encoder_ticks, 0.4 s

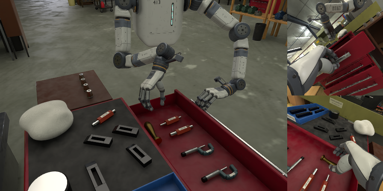R joints 19 8 -36 107 -24 -106 100, 462 -120 151, 33 13 -94, 38 -92 0, 42, tips 15 18 124, 21 75 125, 4 75 125, -13 76 122, -27 78 109. L joints 46 47 -107 62 21 59 28, 376 124 44, 19 -64 -74, -19 72 -67, 9, tips 17 -40 124, 24 -63 125, 5 -64 125, -11 -65 121, -27 -60 109. Torso joints 639. Camera 1109 -291 626, -83 15 -54, 19 98 -2
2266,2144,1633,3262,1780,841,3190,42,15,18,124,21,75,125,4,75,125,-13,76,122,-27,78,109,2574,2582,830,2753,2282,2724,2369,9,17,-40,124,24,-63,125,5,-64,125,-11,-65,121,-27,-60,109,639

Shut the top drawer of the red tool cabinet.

2293,2259,1785,3382,1962,862,2971,42,15,18,124,21,75,125,4,75,125,-13,75,122,-27,78,109,2585,2459,857,2770,2305,2584,2367,0,22,-77,103,20,-36,112,4,-50,119,-12,-60,119,-27,-59,109,639
